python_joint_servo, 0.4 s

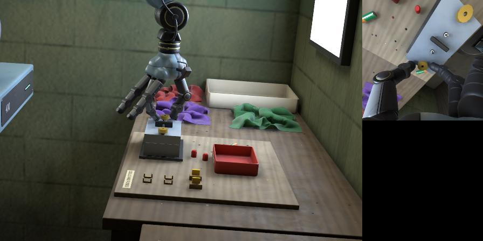R joints -70 40 -36 112 37 39 162, 513 405 904, 1 1 -100, -88 -48 -1, 34, tips 0 -30 176, 30 122 159, 0 27 178, -30 125 157. Torso joints 518. Camera 444 -1261 1326, 7 96 -26, 100 -5 7
arm.servo_j([-1.215, 0.702, -0.623, 1.963, 0.649, 0.675, 2.827])
arm.gripper.move(0.034)
arm.move_thumb(0.000, -0.030, 0.176)
arm.move_index(0.030, 0.122, 0.159)
arm.move_middle(0.000, 0.027, 0.178)
arm.move_ring(-0.030, 0.125, 0.157)
torso.move(0.518)

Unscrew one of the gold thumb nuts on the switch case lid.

arm.servo_j([-1.217, 0.697, -0.623, 1.966, 0.645, 0.675, 2.823])
arm.gripper.move(0.008)
arm.move_thumb(0.000, -0.021, 0.174)
arm.move_index(0.030, 0.123, 0.158)
arm.move_middle(0.000, 0.016, 0.175)
arm.move_ring(-0.030, 0.122, 0.159)
